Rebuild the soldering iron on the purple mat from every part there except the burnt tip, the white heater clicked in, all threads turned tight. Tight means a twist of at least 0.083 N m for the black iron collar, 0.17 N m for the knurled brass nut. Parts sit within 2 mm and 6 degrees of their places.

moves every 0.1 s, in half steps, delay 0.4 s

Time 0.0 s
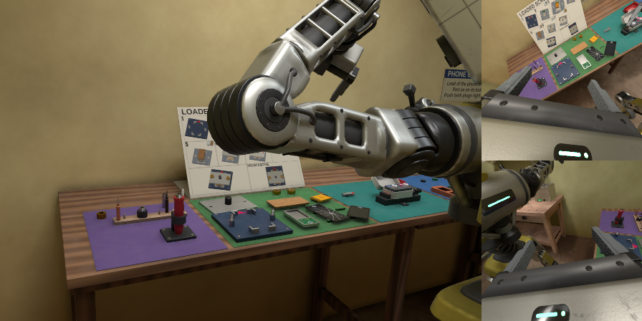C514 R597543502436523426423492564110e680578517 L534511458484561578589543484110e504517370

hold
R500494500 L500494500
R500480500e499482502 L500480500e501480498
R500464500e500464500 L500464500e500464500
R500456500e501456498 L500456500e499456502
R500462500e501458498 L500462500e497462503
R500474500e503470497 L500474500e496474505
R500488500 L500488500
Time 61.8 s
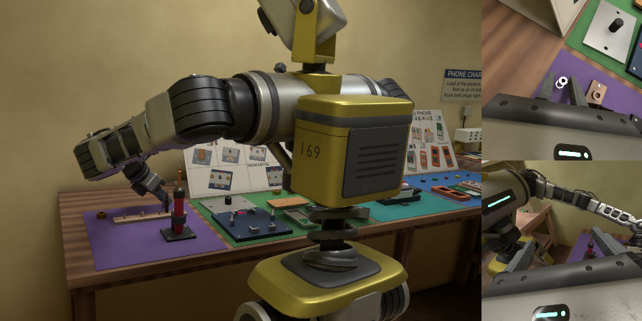C514 R511533504442524422419492558110e592568525 L447609545549574546569500427028e430552450

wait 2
L500480500500496500500
L500456500500492500500
L499430492500488500500
L505414478500484500500
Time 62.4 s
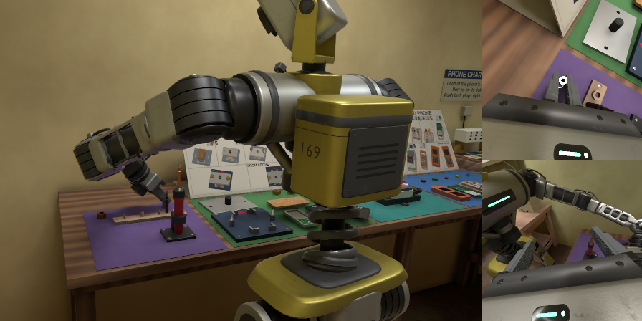C514 R511533504442523422419492558110e592568525 L447609545549574546569500427012e430552450

L514412459500482500500
L521418444498482499500
L523424436498482499500
L523422436498482499500
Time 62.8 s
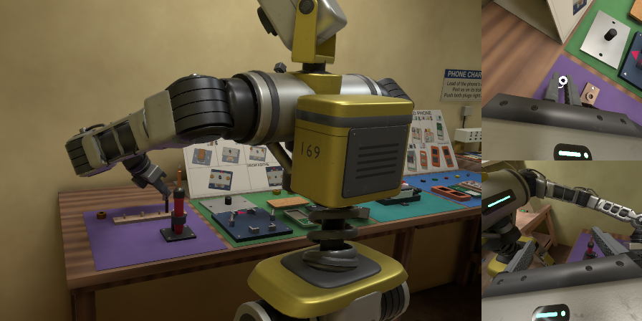C514 R511533504442523422419492558110e592568525 L447601544546574549573500431012e425549446

L523424436498482499500
L525426434500482500500
L527430431500482500500
L527434428498482499500
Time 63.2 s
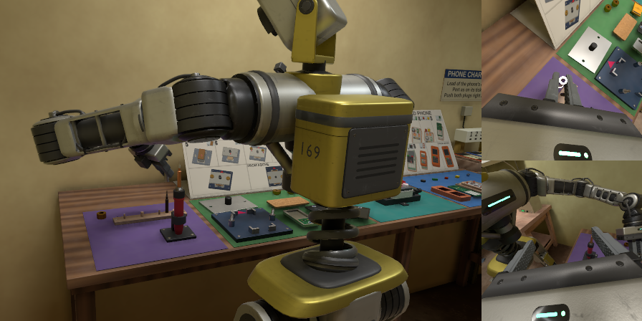C514 R511533504442523422419492558110e592568525 L451583534538575555582500442012e416539433

L530442423500482497500
L531454418500482500500
L527472423500484500500e497476448
L523486433498488499500
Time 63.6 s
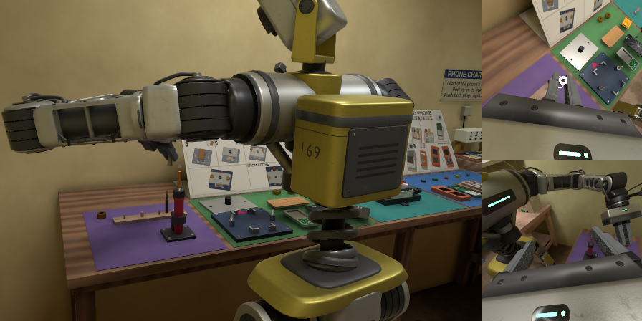C514 R511533504442523422419492558110e592568525 L456567519530574559589501454012e411532420

L519496450498492499500
L513500466500494500500
L506504484
hold
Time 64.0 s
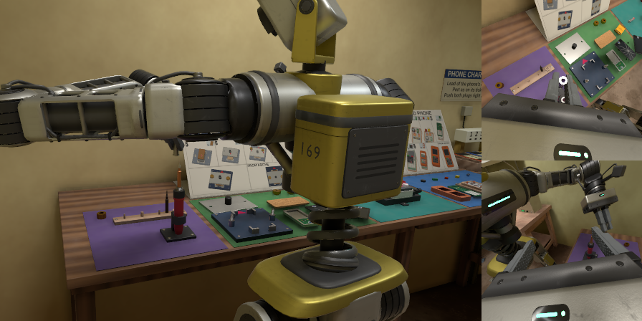C514 R511533504442523422419492558110e592568525 L462557503522574563594501466012e410526408

L500500500498500499500
hold
hold
hold
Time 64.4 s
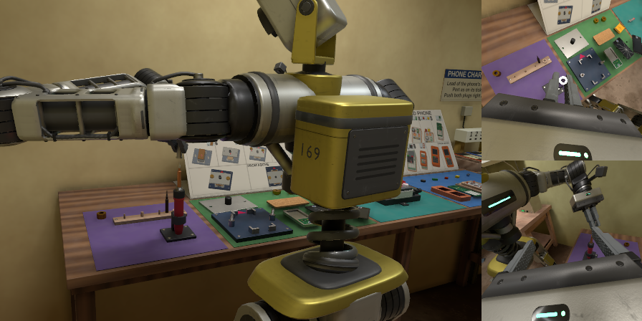C514 R511533504442523422419492558110e592568525 L465557495519574564596500471012e410525403

L500516500
L500530500
L500536500
L500536500
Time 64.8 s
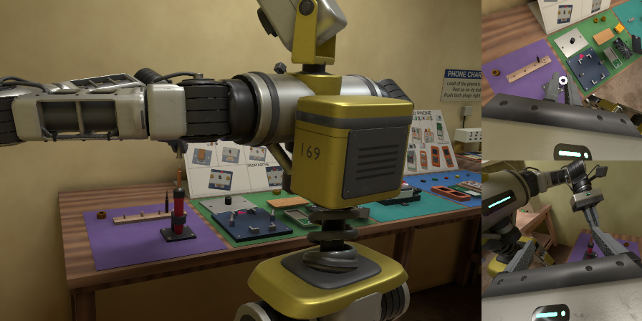C514 R511533504442523422419492558110e592568525 L465557495520574564596500471012e410525403

L500528500
L500520500
L500524500
L500532500
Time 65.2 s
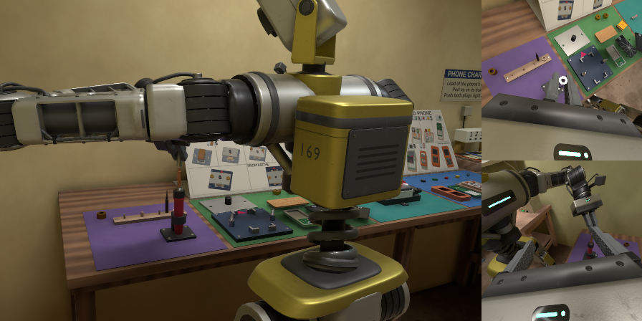C514 R511533504442524422419492558110e592568525 L465563495520574564596499471012e410527402

L501536498
L501536498
L500530500
L500522500
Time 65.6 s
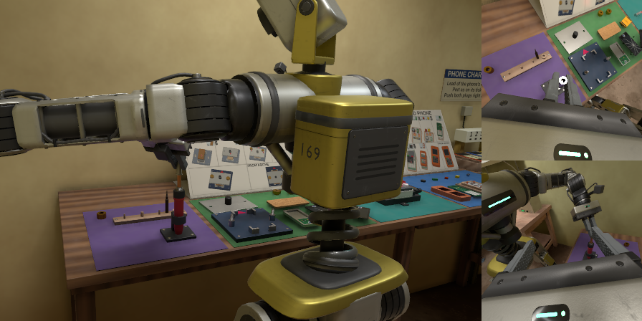C514 R511533504442524422419492558110e592568525 L465568495520574564596500471012e411529402

hold
hold
L500506500497500500500
hold
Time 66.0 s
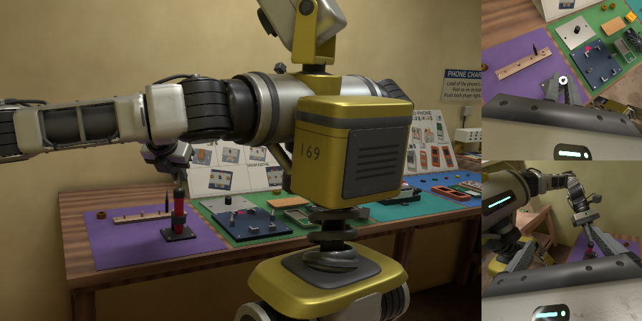C514 R511533504442524422419492558110e592568525 L465575495520574564596500471012e411532401

hold
L498504499
L498502499498500499520
hold
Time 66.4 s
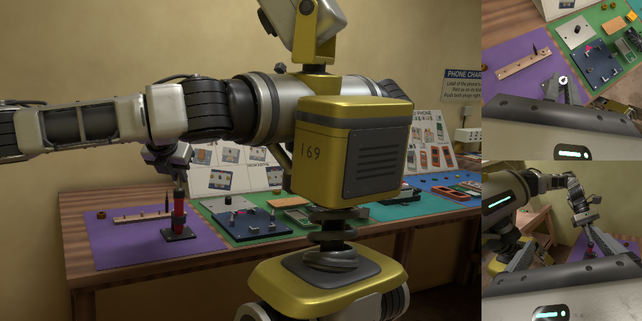C514 R511533504442524422419492558110e592568525 L465575495520574564596500471012e411533401

hold
hold
hold
hold
L500476500494494500500
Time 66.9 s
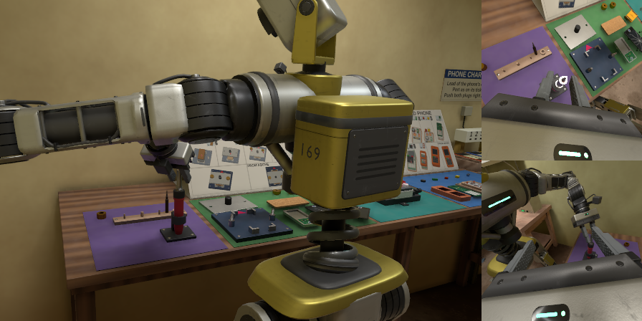C514 R511533504442523422419492558110e592568525 L465576494520574564596499471032e411533401

L497450500490490499500e495474522
L494424500484484500500
L483414504477480499508
L453432518476478498500
L423468531477478499500
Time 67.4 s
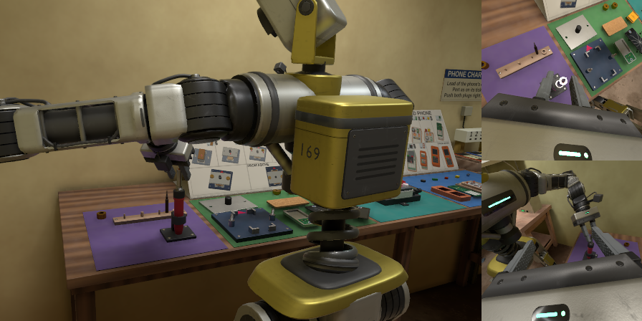C514 R510533504442524422419492558110e592568525 L465572494518576562596499473032e411532402

L408510537477478499500
L406538538477478499500
L411560537477478499500
L416570533477478499500
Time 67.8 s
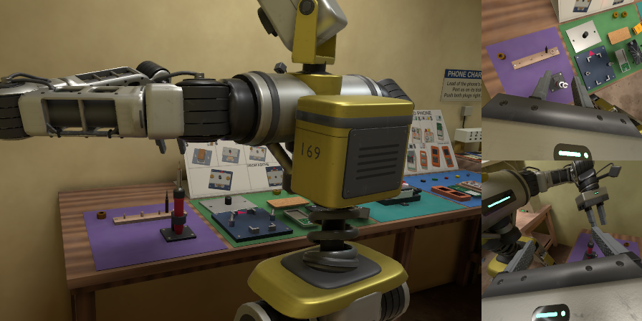C514 R511533504442523422419492558110e592568525 L457557497511585552599495488040e410524410

L421578530477476499500e506512539
L424580530476476500500
L426580528476478500500
L426582528477478499500
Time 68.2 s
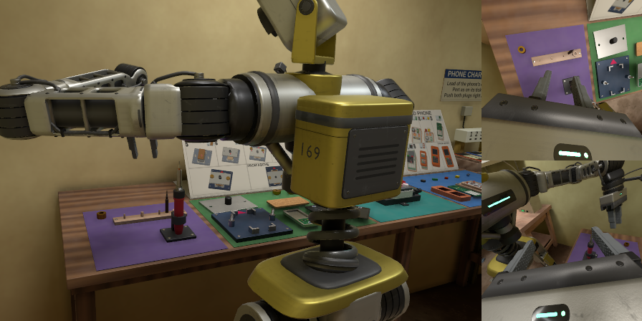C514 R511533504442524422419492558110e592568525 L438566505505593538600492505040e410525416

L426582528479478500500
L428580528479478500500
L439576524479480500500
L452570519483482501500
